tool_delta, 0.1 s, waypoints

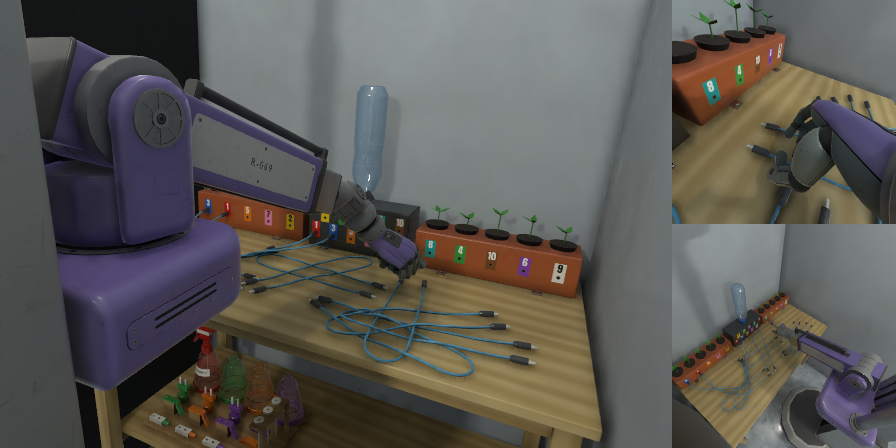R 170 404 954, 14 90 42, 93 2 -37, 8, tips 17 28 104, 18 67 105, 6 36 86, -8 31 79, -18 32 71. Base. Camera 444, 1 30 96, 100 -5 0

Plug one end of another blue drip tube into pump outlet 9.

R502499504501500499499t500500500i500500500m500500500r500499499l500501501 B500499500
